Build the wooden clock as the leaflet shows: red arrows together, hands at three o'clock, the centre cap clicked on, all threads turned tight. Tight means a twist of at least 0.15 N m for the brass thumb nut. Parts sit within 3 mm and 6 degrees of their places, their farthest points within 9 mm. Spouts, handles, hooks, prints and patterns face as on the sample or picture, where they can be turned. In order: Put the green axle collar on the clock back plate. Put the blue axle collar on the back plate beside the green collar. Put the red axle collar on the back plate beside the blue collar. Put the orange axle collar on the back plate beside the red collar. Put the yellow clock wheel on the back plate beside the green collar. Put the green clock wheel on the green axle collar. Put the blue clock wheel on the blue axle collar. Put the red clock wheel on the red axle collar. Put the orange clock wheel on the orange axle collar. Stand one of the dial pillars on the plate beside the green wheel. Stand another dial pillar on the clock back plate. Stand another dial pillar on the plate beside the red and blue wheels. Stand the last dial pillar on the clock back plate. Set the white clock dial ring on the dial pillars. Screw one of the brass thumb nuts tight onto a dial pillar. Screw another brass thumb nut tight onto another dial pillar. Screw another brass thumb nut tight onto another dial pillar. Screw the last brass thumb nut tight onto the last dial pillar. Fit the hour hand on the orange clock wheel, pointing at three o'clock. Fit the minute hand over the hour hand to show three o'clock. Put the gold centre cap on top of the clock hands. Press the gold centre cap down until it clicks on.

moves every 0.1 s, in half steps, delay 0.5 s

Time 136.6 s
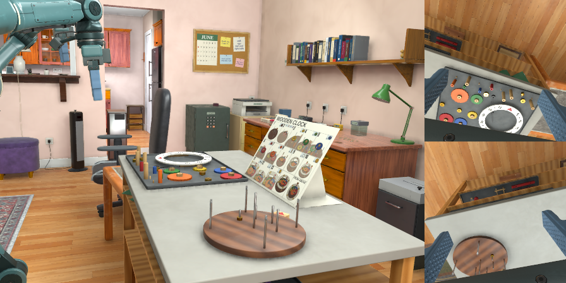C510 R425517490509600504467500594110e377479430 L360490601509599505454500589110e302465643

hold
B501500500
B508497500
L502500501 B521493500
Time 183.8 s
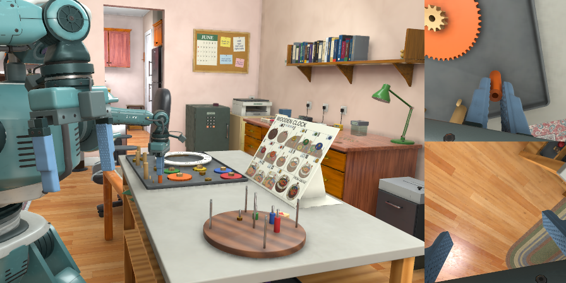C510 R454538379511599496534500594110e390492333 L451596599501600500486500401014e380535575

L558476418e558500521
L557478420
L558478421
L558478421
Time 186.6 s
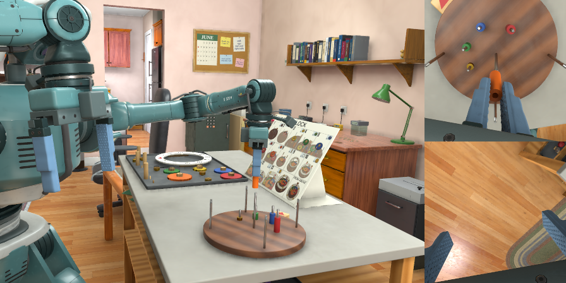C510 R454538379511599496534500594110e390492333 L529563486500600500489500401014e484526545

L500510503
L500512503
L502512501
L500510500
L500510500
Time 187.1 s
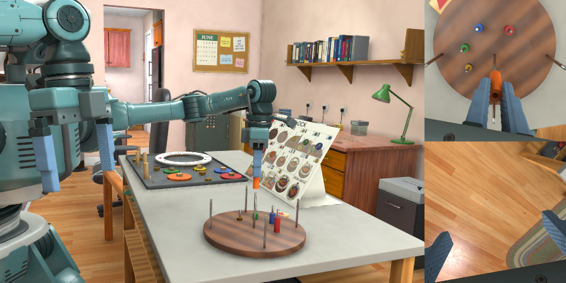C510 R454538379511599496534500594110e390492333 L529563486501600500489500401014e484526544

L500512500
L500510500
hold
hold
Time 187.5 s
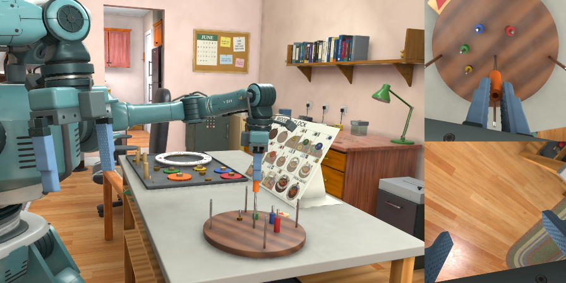C510 R454538379511599496534500594110e390492333 L530566487501600500489500401014e484527545

L500520500
L500542500
L500550500
L500548500
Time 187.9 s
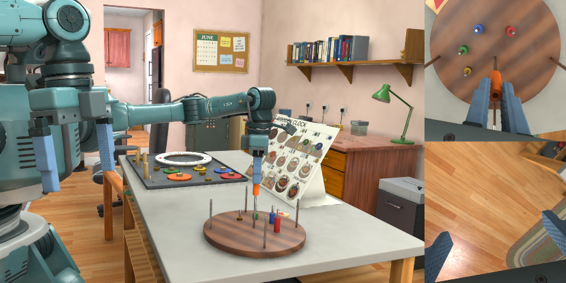C510 R454538379511599496534500594110e390492333 L530568486501600500489500401014e484527545

L500548500
L500550500
L500548500
L498544499
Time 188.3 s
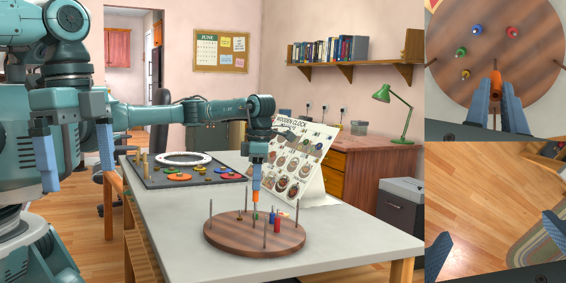C510 R454538379511599496534500594110e390492333 L530574486500600500489500401014e484529546

L500536500
L500526500500500500510
L500512500500500500509
hold
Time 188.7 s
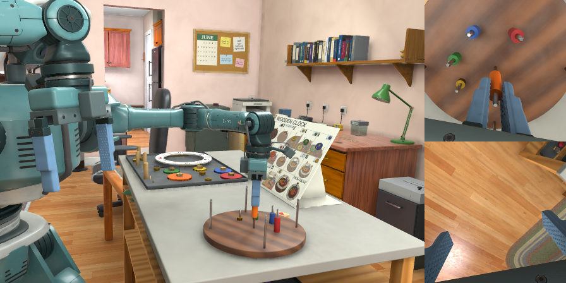C510 R454538379511599496534500594110e390492333 L530585486500600500489500401014e484533546

hold
hold
hold
L500468500
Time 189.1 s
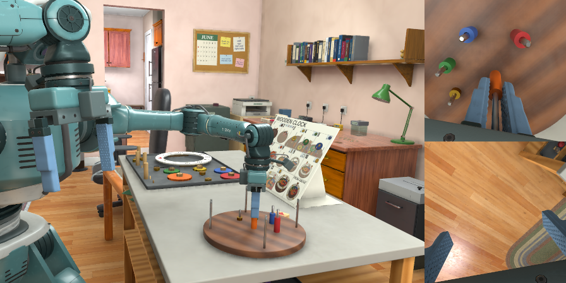C510 R454538379511599496534500594110e390492333 L529592486500600499489500401020e483536546

L500434500
L501410498
L502400501500500500513
L495404519e496458505
L490416541
L485446570
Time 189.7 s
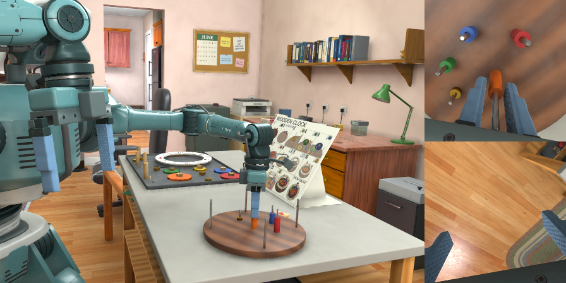C510 R454538379511599496534500594110e390492333 L529589486500600500489500401023e483535546

L480478592
L477498602
L476508604
L477514602
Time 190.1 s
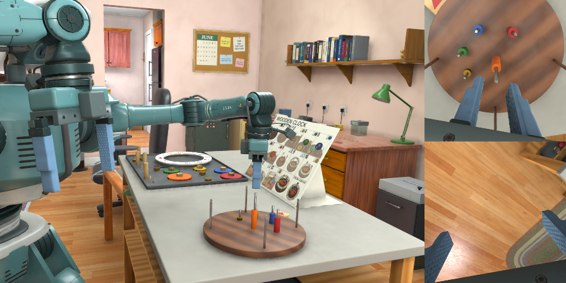C510 R454539379511599496534500594110e390493333 L529568488501600500489500401034e483528547

L477518602
L477522602500502500500
L477524602
L478524601
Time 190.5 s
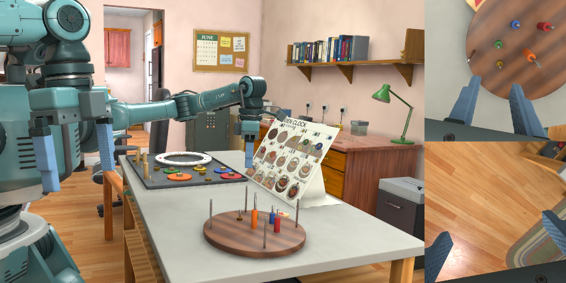C510 R454538379511599496534500594110e390493333 L525561507501600500489500401036e474527559

L478524601
L477524599
L475524601
L477524599502502501500
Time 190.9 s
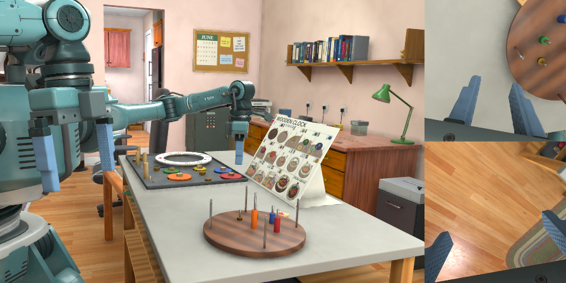C510 R454538379511599496534500594110e390493333 L520565529501600499489499401036e460529571

L477524602
L478522601
L477522599
Re500498500 L475524598e471506507
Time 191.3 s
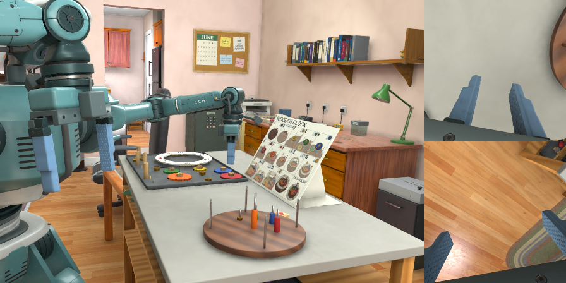C510 R454538379511599496534500594110e390493333 L515571551501600499489499401036e446531579

L475526598
L478532595
L479540586
L488540557
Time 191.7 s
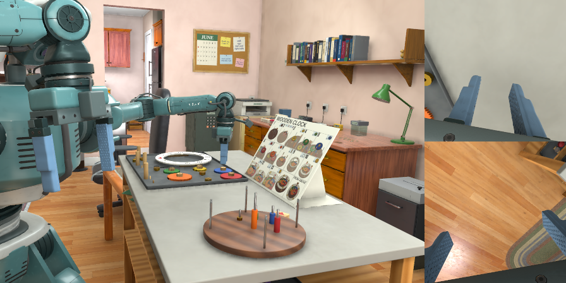C510 R454538379511599496534500594110e390493333 L510576574500600500488500401036e436530582

L495534529501502498500
L497520510
L499506502
hold
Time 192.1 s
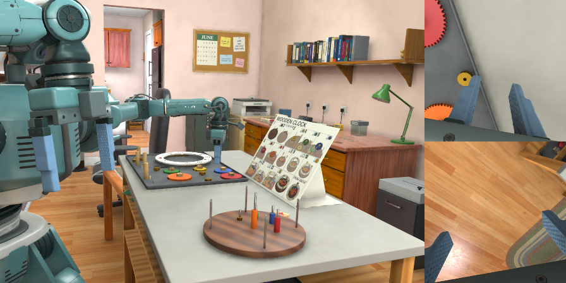C510 R453538379511599496534500594110e390492333 L505582595500600499488499401036e431531583

hold
hold
L500500500
B497503500
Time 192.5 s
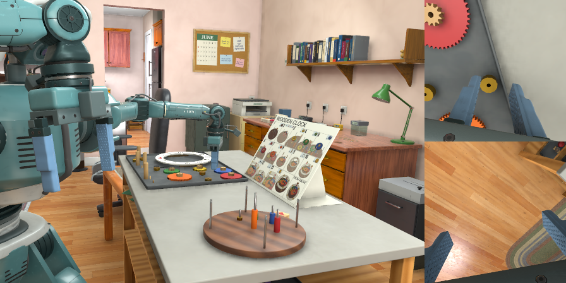C510 R454538379511599496534500594110e390492333 L504589604501600500487500401036e431531583

B493509500
B488515499
B483521499
B478526499
B475530499
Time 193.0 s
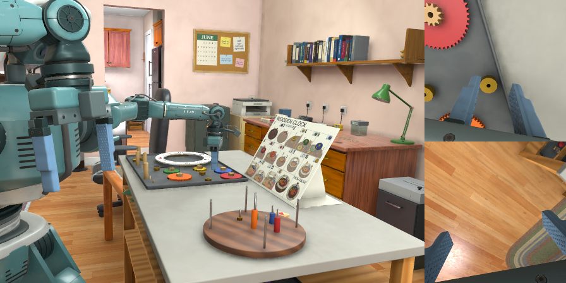C510 R453538379511599496534500594110e390492333 L504589604501600500487500401036e431531583

B474532499
B473533499
B472534498
B472534498
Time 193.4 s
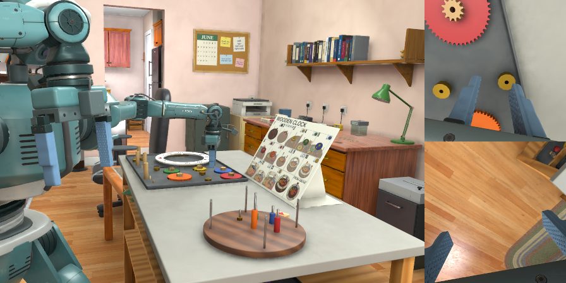C510 R450539388511599496534500594110e388492340 L501589612501600500487500401036e429531590

B473533499
B476529499
B479525499
B483521499
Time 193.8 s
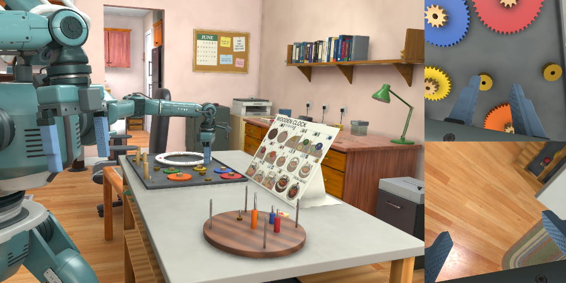C510 R444538405511599496535500594110e381492358 L495589630501600500486500401036e423531607

B487516499
B492510500
hold
hold
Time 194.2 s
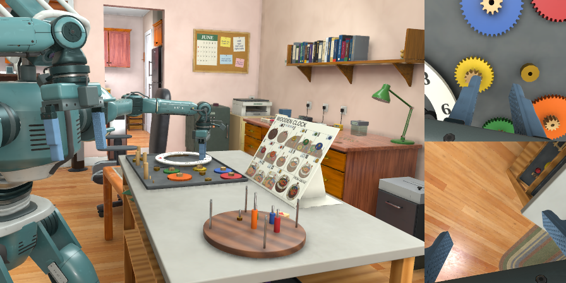C510 R437538423511599495535501594110e375492375 L490590646501600500486500401036e418531625

hold
hold
hold
hold
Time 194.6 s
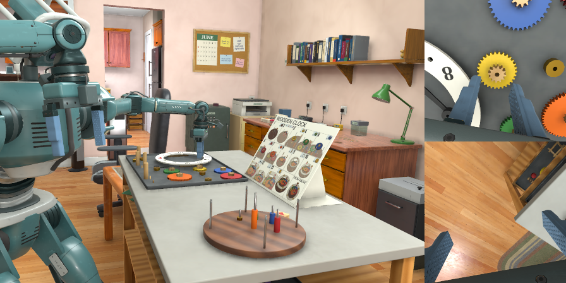C510 R435538430511599495535501594110e371492384 L488590654501600500486500401036e415531634

hold
L498520499
L497540497
L497546497
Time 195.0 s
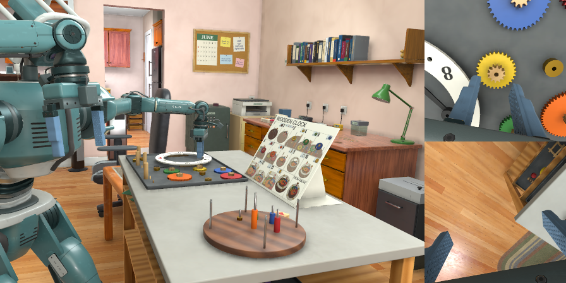C510 R435538430511599495535500594110e371492384 L488589653501600500486500401036e415531634

L498542499
L500532500
L500522500
L500512500
hold
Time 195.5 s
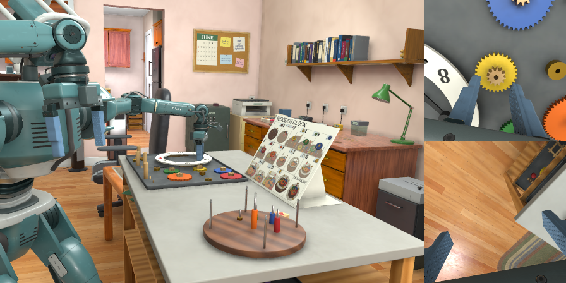C510 R435538430511599495535500594110e371492384 L487593653501600500486500401036e415531634

hold
L500500500500500500464
hold
hold
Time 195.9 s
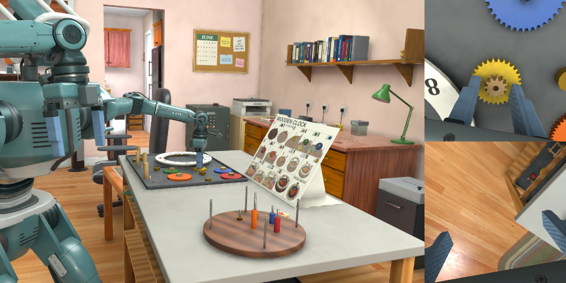C510 R435538430511599495535500594110e371492384 L487601653501600500486500401036e416531634

hold
hold
hold
hold
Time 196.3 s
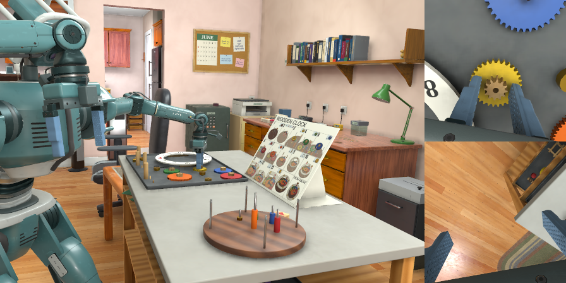C510 R435538430511599495535500594110e371492384 L487602653501600500486500401030e416531633

hold
L503474487
L502452468
L505456437
L509472409
L512482396e502506501
L512486392
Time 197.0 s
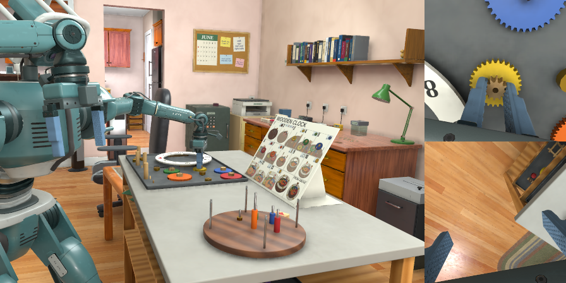C510 R435538430511599495535500594110e371492384 L487602653501600500486500401021e416531633

L511486394500498500500
L511488394
L511490394
L512490392497500500500
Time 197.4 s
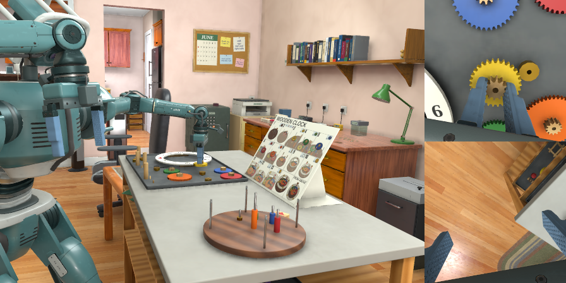C510 R435538430511599495535500594110e371492384 L488593640501600500486500401021e413530634

L511490394
L511490391
L511490394500498500500
L512490392
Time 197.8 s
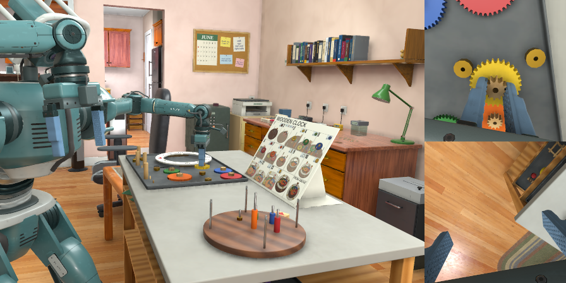C510 R435538430511599495535500594110e371493384 L490590616501600501487501401021e417530633

L514490393e570502467
L514488393e571496460
L517490393e573496454
Re499500502 L518490394e572498445
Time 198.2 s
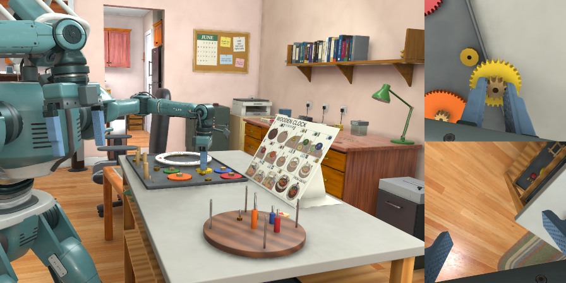C510 R435538430511599495535501594110e371493384 L492588592501600500487500401021e427531630

L520490395e572500440
L520488395e568500431
L523490395e566498425
L528490395498498499500e559494417
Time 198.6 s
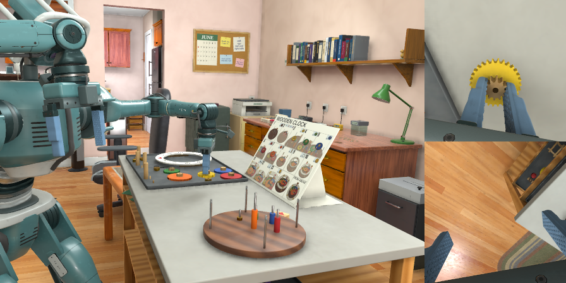C510 R435538430511599495535501594110e371492384 L495585569501600500488500401021e442532623

L534490397e555492413
L539490400
L547492404
L554494410
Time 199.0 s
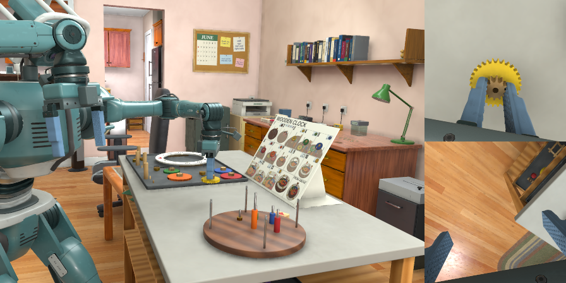C510 R435538430511599495535500594110e371492384 L499583546501600500488500401021e458531609

L555506416
L550522425500498500500
L536534449
L519536477498500499500
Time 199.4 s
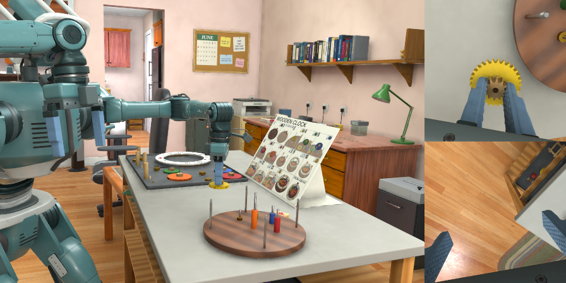C510 R435538430511599495535501594110e371492385 L506581523501600500489500401021e471530589

L508524493
hold
hold
hold
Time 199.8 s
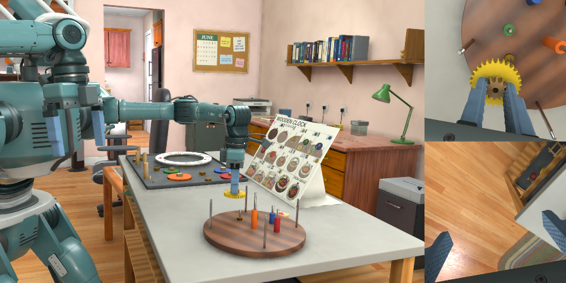C510 R435538430511599495535501594110e371492385 L518582504500600500489500401021e477530567

L500504503
L502508501
L500510500
L500512500
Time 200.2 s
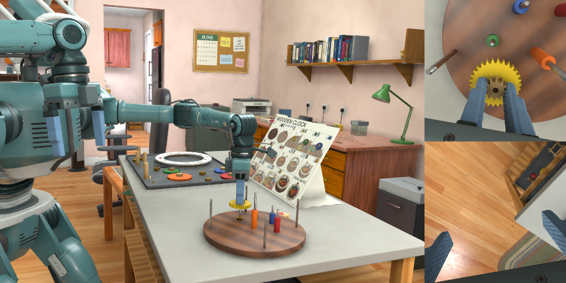C510 R435538430511599495535500594110e371492385 L520587500501600500489500401021e477533563

L500512500
L500510500
L500510500
L500512500
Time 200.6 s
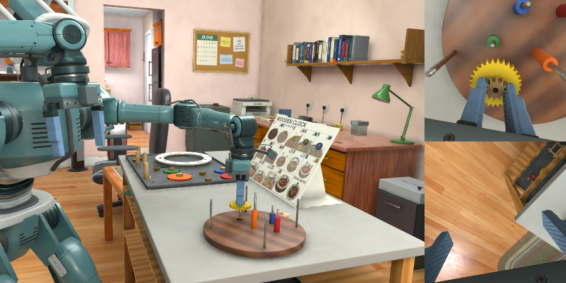C510 R435538430511599495535500594110e371492385 L520588500501600499489500401021e477533563

L500512500
L500510500
L500510500
L500512500
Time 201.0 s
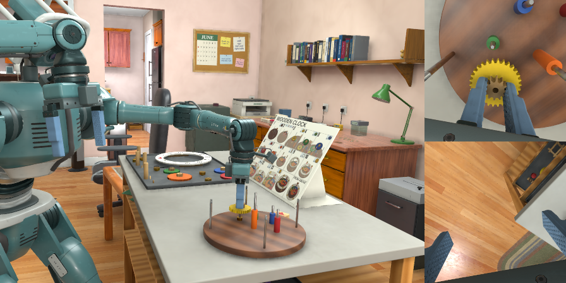C510 R435538430511599495535500594110e371492384 L520590500501600500489500401021e477534563

L500512500
L501512498
L501510498
L500506500
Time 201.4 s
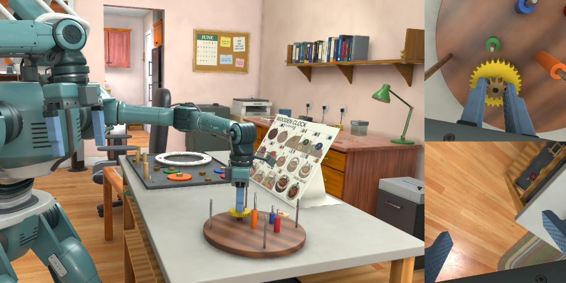C510 R435538430511599495535500594110e371492384 L520593500501600499489500401021e477535563

hold
hold
L500500500
hold
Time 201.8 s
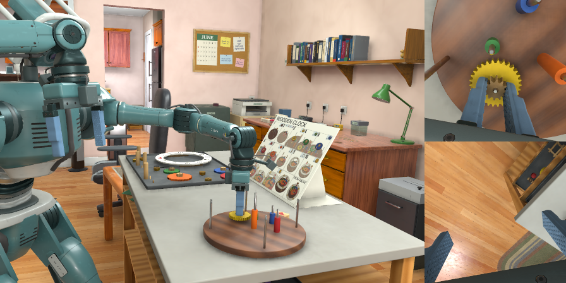C510 R435538430511599495535500594110e371492384 L520595500501600500489500401021e477537562

hold
hold
L500500500500500500511
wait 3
L499492502
L496468505
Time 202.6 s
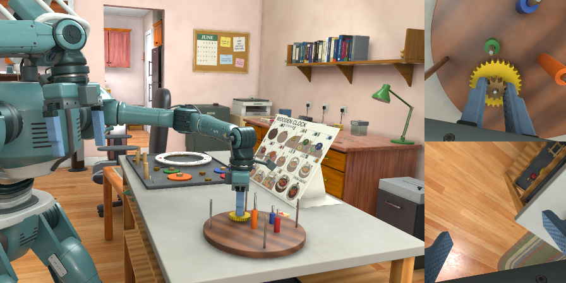C510 R435538430511599495535500594110e371492385 L520595500501600499489500401022e477537562

L485450516500500500504
L457460540500498500500
L434480563
L428494573500498500500
L430500577
